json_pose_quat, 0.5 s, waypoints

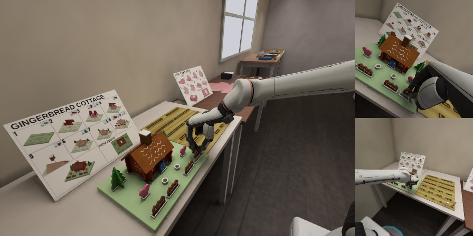R 555 -73 66, 5 8 -100, 100 1 5, 2, tips 21 54 176, 34 77 178, 9 78 177, -14 61 80, -31 59 72. Base. Camera 316 404 482, 51 -73 -46, -83 -55 -5
{"arm": {"position": [0.555, -0.073, 0.066], "rotation": [0.009, -0.702, -0.710, -0.045], "gripper": 0.002, "thumb": [0.021, 0.054, 0.176], "index": [0.034, 0.077, 0.178], "middle": [0.009, 0.078, 0.177], "ring": [-0.014, 0.061, 0.080], "little": [-0.031, 0.059, 0.072]}, "base": [0.000, 0.000, 0.000]}

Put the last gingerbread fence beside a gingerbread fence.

{"arm": {"position": [0.555, -0.072, 0.057], "rotation": [0.008, -0.706, -0.707, -0.041], "gripper": 0.000, "thumb": [0.023, 0.063, 0.173], "index": [0.033, 0.073, 0.176], "middle": [0.008, 0.074, 0.175], "ring": [-0.014, 0.061, 0.079], "little": [-0.030, 0.059, 0.073]}}
